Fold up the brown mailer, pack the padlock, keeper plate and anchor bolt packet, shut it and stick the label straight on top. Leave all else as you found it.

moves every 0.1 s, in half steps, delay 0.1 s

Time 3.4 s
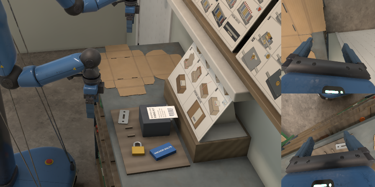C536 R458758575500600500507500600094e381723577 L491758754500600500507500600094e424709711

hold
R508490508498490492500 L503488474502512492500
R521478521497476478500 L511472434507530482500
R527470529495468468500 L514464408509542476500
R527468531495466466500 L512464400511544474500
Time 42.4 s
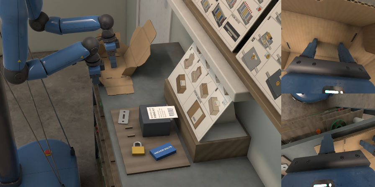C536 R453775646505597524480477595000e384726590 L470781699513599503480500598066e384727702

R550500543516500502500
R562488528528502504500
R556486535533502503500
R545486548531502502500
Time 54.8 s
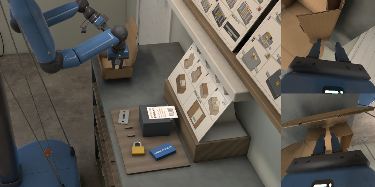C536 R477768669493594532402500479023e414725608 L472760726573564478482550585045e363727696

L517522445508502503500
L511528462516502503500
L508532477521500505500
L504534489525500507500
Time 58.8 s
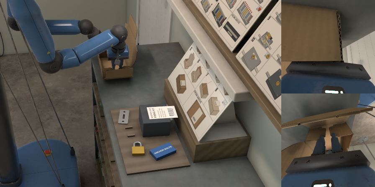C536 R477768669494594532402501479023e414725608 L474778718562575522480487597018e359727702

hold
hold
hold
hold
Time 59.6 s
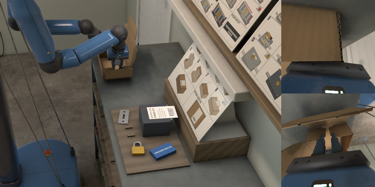C536 R477768669494594532402501479022e414725608 L474778718562576521480490597018e359727701

R503496492491504497500 L505512498480500491482
R507460481479510486500 L506510500
R509434480484524484511 L504512501498502493500
R508432484504546489500 L502512501
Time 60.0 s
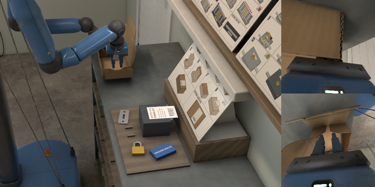C536 R478762666502597524401506485025e413725609 L474778717563576514480499598014e358727701

R507442486520560492520
R513448481526564492500
R515458476528564499500
R517476470526562509500
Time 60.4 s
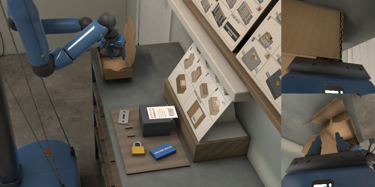C536 R480748661522591534407508537045e405727603 L474778717563576513480500598013e358727701

R519492464526560518500
R522504457527560520500
R522510450526560522500
R522512449526558522500
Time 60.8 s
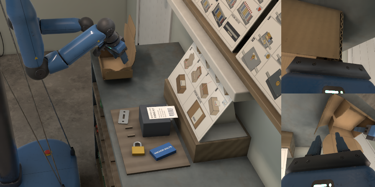C536 R483748653526588541430488570045e402727600 L474778717563576513480500598013e358727701

R524512449527558520500
R524514451526560522500
R522524450526550518500
R523540453521534507500
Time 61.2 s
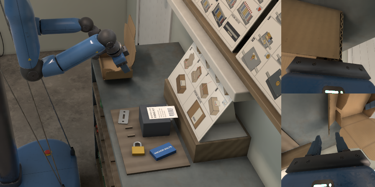C536 R488750641531583546470463588045e397728597 L475778717563576513480500598013e358727701

R518556468515520501500
R509566493509508499500
R502556507505502498500
R502526507
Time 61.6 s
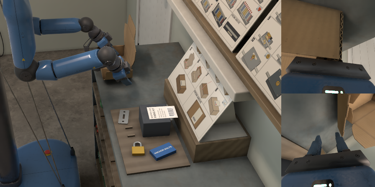C536 R491763636536579550483453586045e392727597 L475778717563576513480500598013e358727701

hold
hold
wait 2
R499500502
R497498501
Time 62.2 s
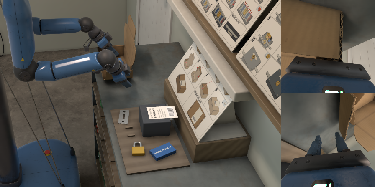C536 R491765637537578551482452586045e391727596 L475778717563576513480500598013e358727701

hold
hold
hold
R497496533503506492500
R491488562508512484500
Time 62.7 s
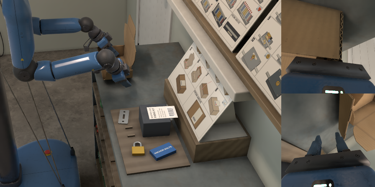C536 R491764637537578551482453586045e390727596 L475778717563576513480500598013e358727701

R487486574507514479500
R487484574507512479500
R487486572507510481500
R488492570503508484500
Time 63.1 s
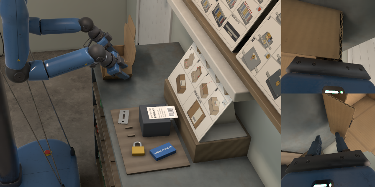C536 R488761651552569550484451585045e384727592 L475778717563576513480500598013e358727701

R487502574503504492500
R487510572501500498500
R491520554492500497500
R494528536484500497500
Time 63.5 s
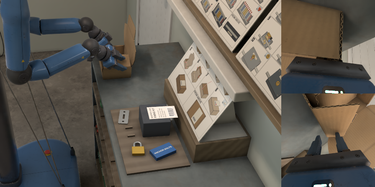C536 R485762668559565548483451586045e388727591 L475778717563576513480500598013e358727701

R497530520478498496500
R500530513473498497500
R500530506470500496500
R501528504470500496500
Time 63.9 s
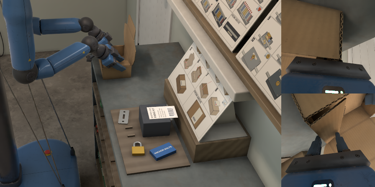C536 R484767672561569539482465592046e392727593 L475778717563576513480500598013e358727701

R501526503472500496500
R503522503472500496500
R501520503472500494500
R502514501474500495489
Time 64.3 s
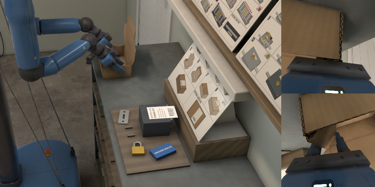C536 R484772673565574520481490598046e397728598 L474778717564576513480500598013e358727701

R503510497484500498500
R505506493494500500490
R503506491500500500480
R503506491500500500474
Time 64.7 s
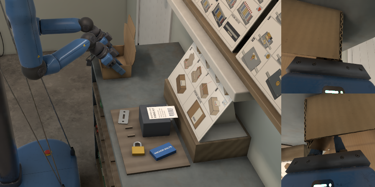C536 R484774671566574513481500598035e398727599 L474778718564576513480500598013e358727701

R504506489
R504504489
hold
R504502495500500500490
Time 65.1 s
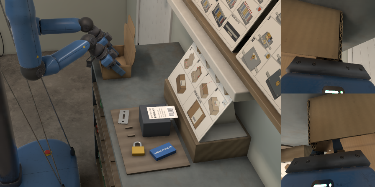C536 R484775670566574513480500598024e397728599 L475778717564576512481500598013e358727701

R502502501498502499492
R503504499490502499500
R503512497482502496500
R504520495480502495510
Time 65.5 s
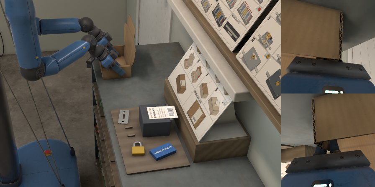C536 R484775669566574513480501598015e397727598 L475778717564576513481500598013e358727701

R503528497
R503536499492502499500
R503542499
R504526499496500499491
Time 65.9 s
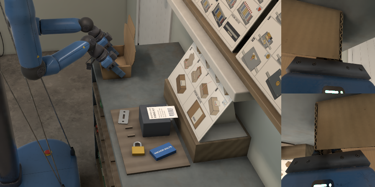C536 R484777668567574507480508598025e398727600 L475778717564576513481500598013e359727701

R505516498494502498500
R507506498493502495500
R506496500494502494500
hold
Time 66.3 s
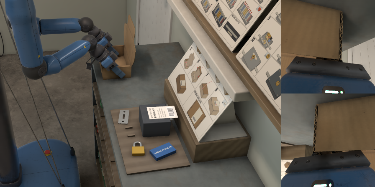C536 R484778668565576505480510597019e399727601 L475778717564576513480500598013e359727701

R505504504
R503512503
R503518503
R503524503
